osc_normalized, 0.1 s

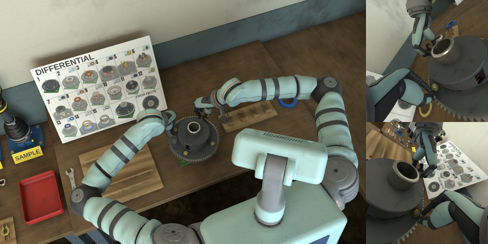R 537 -36 96, 0 0 -100, 71 70 0, 0, tips 13 30 104, 14 46 105, 5 37 63. L 529 88 94, 0 0 -100, -70 71 0, 0, tips 14 -32 104, 13 -50 106, 5 -36 63. Base. Camera -85 269 1180, 49 -18 -85, -37 -93 -1

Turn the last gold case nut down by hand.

[-0.031, 0.005, -0.003, 0.000, 0.000, 0.000, 0.99, 0.000, 0.000, 0.000, 0.000, 0.000, 0.000, 0.000, 0.000, 0.000, 0.000, -0.023, -0.003, 0.000, 0.000, 0.000, 0.99, 0.000, 0.000, 0.000, 0.000, 0.000, 0.000, 0.000, 0.000, 0.000, 0.000, 0.000, 0.000]
